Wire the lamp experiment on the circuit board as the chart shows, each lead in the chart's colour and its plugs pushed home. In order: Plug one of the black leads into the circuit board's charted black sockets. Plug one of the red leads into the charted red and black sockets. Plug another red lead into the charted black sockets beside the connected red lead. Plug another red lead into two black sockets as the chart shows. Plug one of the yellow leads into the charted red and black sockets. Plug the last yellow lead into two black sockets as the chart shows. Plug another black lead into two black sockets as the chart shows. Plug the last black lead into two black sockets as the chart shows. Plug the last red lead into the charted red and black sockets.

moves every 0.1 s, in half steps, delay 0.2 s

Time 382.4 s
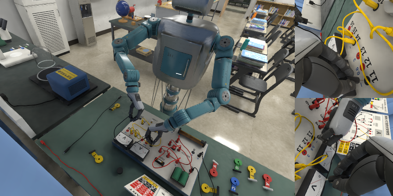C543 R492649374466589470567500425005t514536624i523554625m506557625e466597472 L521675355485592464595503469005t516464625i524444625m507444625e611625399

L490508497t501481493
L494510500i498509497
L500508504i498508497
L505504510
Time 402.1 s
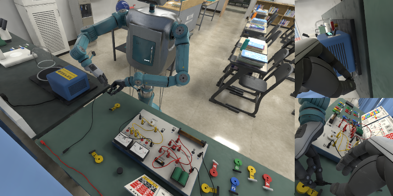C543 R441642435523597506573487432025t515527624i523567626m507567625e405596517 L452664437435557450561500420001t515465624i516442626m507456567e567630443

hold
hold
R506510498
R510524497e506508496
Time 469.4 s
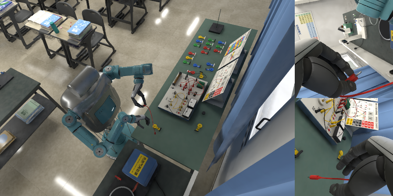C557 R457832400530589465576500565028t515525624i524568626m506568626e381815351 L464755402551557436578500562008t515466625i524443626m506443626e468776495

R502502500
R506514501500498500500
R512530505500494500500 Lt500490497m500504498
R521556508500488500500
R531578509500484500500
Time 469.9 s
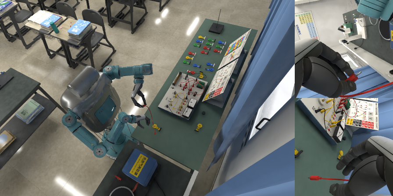C557 R458833400530589466576500565028t515525624i524568626m506568626e381815351 L464755402551557436578500562008t515466625i524443626m506443626e468776495

R538584504500486500500
R539574496500488500500
R538558484500492500500
R533540477
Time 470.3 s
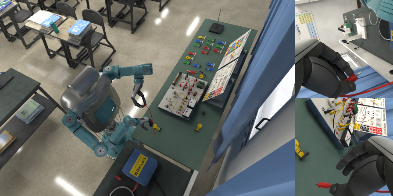C557 R464848402532589468569501572028t515525624i524568626m506568626e380820354 L464755402551557436578500562008t515466625i524443626m506442626e468776495

R524526480
R515514488
R507506495
hold
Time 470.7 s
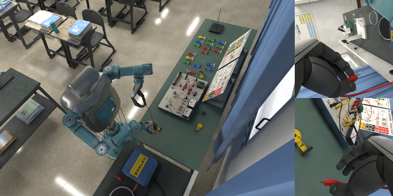C557 R471858398533589469566501575028t515525624i524568626m506568626e381821356 L464755402551557436578500562008t515466625i524443626m506442626e468776495

hold
R503508494t500506500i500494500m500494500
R507518491
R507518491i500494500
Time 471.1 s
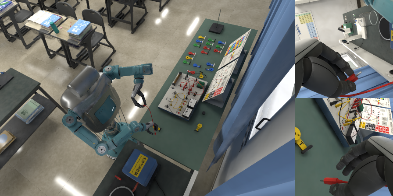C557 R472858398533589470566501575028t515525624i524568626m506568626e381821356 L464755402551557436578500562008t515466625i524443626m506442626e468776495

R505512494t500505500i500494500m500494500
R502506498t500504500i500494500m500494500
R500502500t500504500i500494500m500494500
Rt500505500i500494500m500494500
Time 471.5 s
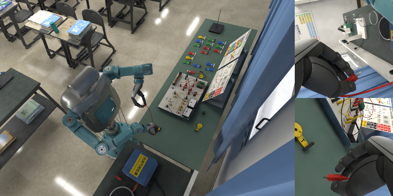C557 R473862396533589470567501575015t515531624i524562626m506562626e381822357 L464755402551557436578500562008t515466625i524443626m506442626e468776495

Rt500501500i500494500m500499500
Rt500502499i500497499m500498499
Rt500507498m500496498
Rt501511496i499498498m500494497
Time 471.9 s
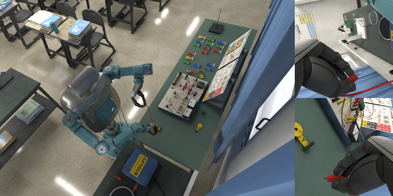C557 R473862396533589470567501575007t515534625i524555626m506557627e381822357 L464755402551557436578500562008t515466625i524443626m506442626e468776495

Rt501509498m500495498
Rt501509498i499497499
Ri499496499
hold
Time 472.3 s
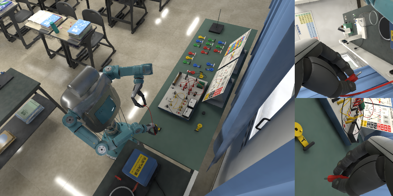C557 R473862396533589470567501575005t515535624i524555625m506556626e381822357 L464755402551557436578500562008t515466625i524443626m506442626e468776495

hold
Lt502490497i499506497
hold
R496492496500498500500 L500508500
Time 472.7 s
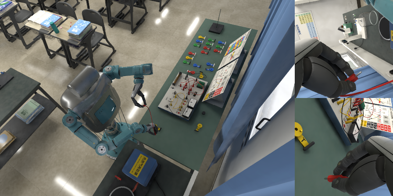C557 R473862396533589470567501575005t515535625i524555626m506556626e381822357 L464755402551557436578500562008t515466625i524443626m506442626e468776495

R491480491 L500522502
R480458480 L504548504
R469436469500498500500 L508574505
R460416460500496500500t500509497m500494497 L510598505
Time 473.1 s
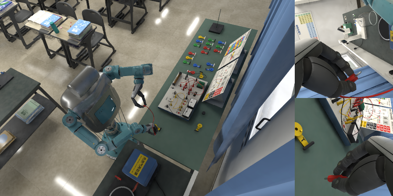C557 R472860395534589470566501575005t515535625i524555626m506556626e380821355 L464757403551557436578500562008t515466625i524443625m506443625e468778495

R455402453500494500500t500510497 L511614507
R451396451t500511496i499495498m499493496 L511620509
R449396450500496502500m499493497 L509620507
R449396450502494502500 L508620503
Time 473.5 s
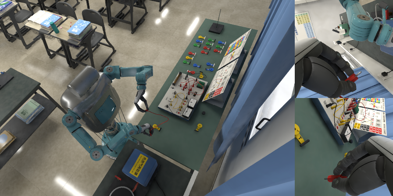C557 R464843387535589471564500577005t515536625i524555626m507556626e375815345 L466777404551557436578500562008t515466625i524443625m506443625e467792503

R451394449 L506618499
R456394455500496500500e478440462 L503614488
R465394464 L498608480
R482394482500498502500 L495606471
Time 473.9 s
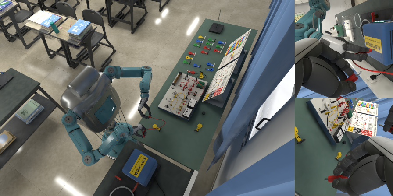C557 R453820376536589472561500579004t515536624i524554625m506556626e368805334 L468804405551557436578500562008t515466625i524443625m506443625e462806512

R502394498500498502500 L493602467
R517394514t501510497i499496499 L493604467
R524394523t500508497i499497499m500494497 L493602467
R528394525t500509497 L493596469
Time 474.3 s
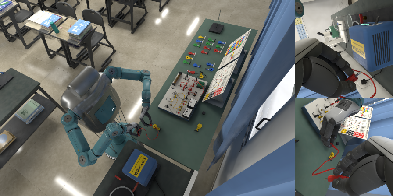C557 R449797372537589473560500580004t515536624i524554625m506556626e370792331 L467827399551557436578500562008t515466625i524443625m506443625e457818511

R527394527t500510497i499496498 L493584473
R526402525t501511497m500493497 L494562481
R524412523i499495498m500494497 L495540487
R516434516 L499520494
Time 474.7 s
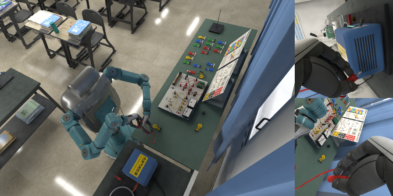C557 R455774377536589473560500580005t515535624i524554625m506556626e381775339 L466848392551557436579500562008t515466625i524443625m506443625e452826506

R511458511
R506478505
hold
L500500500
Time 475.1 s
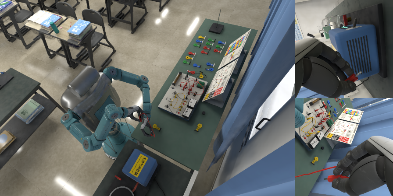C557 R459760381536589473559501580005t515535624i524554625m507556626e385764346 L465853390551557436578500562008t515466625i524443625m506443625e451829505

hold
hold
Li499504499
Lt501496499i499502500m500502500
Lt500501500i500499500m500499500
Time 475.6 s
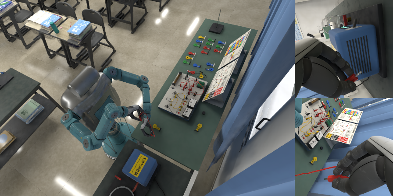C557 R459759381536589473560500580005t515535624i524554625m507556626e386763347 L465853390551557436578500562008t515466625i524443625m506443625e451829505

hold
Lt500502500i500499500m500498500
Lt500502500i500498500m500497500
Lt500505500i500493500m500493500
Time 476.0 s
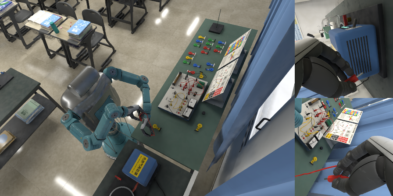C557 R459759381536589473560500580005t515535624i524554625m507556626e386763347 L465853390551557436578500562010t515467625i524442625m506442625e451829505

Lt500508500i500490500m500490500
Li500491500
Lm500495500
hold
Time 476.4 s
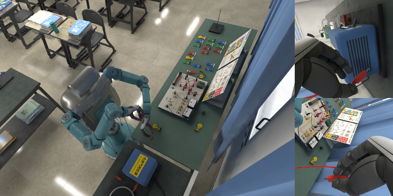C557 R459759381536589473560500580005t515535624i524554625m507556626e386763347 L465853390551557436578500562024t515473625i524435625m506434626e451829505

hold
hold
hold
hold
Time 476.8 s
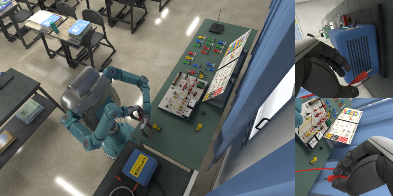C557 R459759381536589473560500580005t515535624i524554625m507556626e386763347 L465853390551557436578500562030t515476625i524431625m506431626e451829505

L500498502
L498498502
L495496506
L493492509
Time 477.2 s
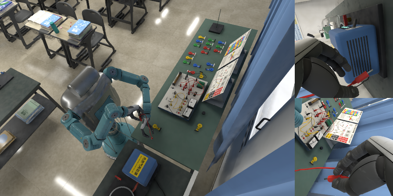C557 R459759381536589473560500580005t515535624i524554625m507556626e386763347 L465853390551557436578500562030t515476625i524431625m506431626e451829505

L486484519500498502500
L477474528502496502500
L470466535505488507500
L464460538509480513500
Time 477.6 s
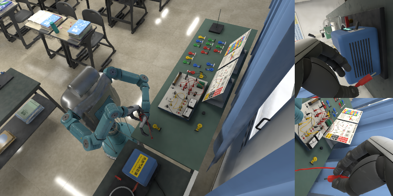C557 R459759381536589473560500580005t515535624i524554625m507556626e386763347 L463850393551558436578501563030t515476625i524431625m506431626e451828507

L464454535512470521500
L469452527515460526500
L481454508519456528500
L491454487519454530500
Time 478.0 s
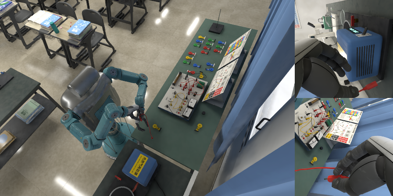C557 R459759381536589473560500580005t515535624i524554625m507556626e386763347 L455842402554568450565504576030t515476625i524431625m506431626e449829511

L499458474517456528500
L501462470517460526500
L503470474514470520500
L502480482509480513500
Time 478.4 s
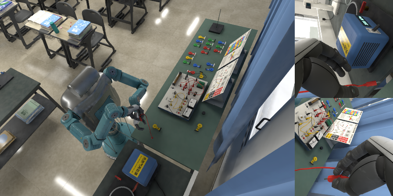C557 R459759381536589473560500580005t515535624i524554625m507556626e386763347 L454833400550584478536503593030t515476625i524431625m506431626e451829495

L501490492503490506500
L500498498502496502500
L500500500
hold
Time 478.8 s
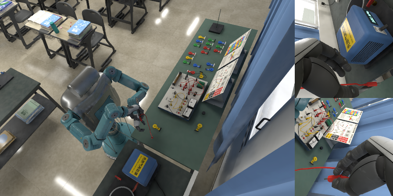C557 R459759381536589473560500580005t515535624i524554625m507556626e386763347 L454829397544589489523500597030t515476625i524431625m506431626e452825483

Lt500499499i500501500m500501499
L502508496500502500500m500501499
L505522492500506500500m500501500
L512548485500510500500
L519572476500514500500
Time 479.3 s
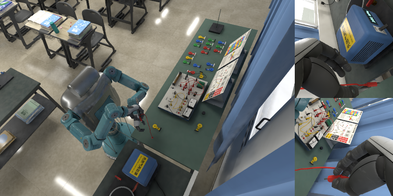C557 R459759381536589473560500580005t515535624i524554625m507556626e386763347 L454830397544589489524500597028t515475624i524432625m506431625e452825483

L525580470500514500500
L531576471498514500500
L537560476498510500500
L538542482
